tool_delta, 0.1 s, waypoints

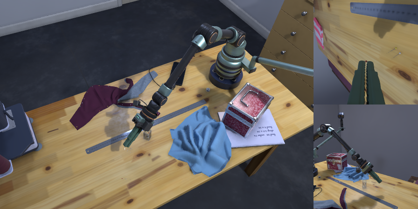R -97 933 514, -55 66 -51, 62 74 27, 3. Camera 1771, 2 79 61, 100 -3 0

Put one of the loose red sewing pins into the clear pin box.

R485501503504498425502
